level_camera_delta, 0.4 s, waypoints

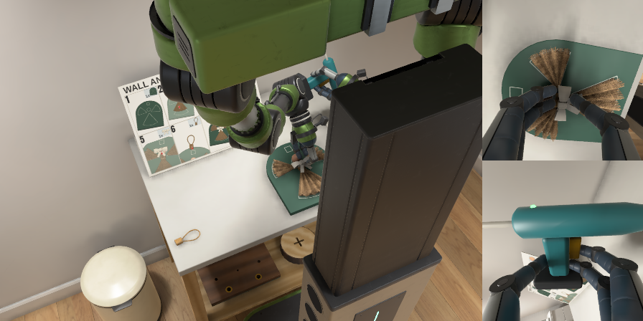R 184 1048 1164, -68 36 64, 37 92 -13, 35, tips 0 -29 146, 12 31 146, -12 15 147. L 135 1177 968, 9 100 -1, 45 -5 -89, 20, tips 0 20 145, 12 -17 146, -12 -18 146. Base. Camera 1234, -4 77 63, 100 5 0

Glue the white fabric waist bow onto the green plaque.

R500499500500500500485t500509498i500491498m500488495 L499486500500500500513t500507501i500492500m500493500 B500500500
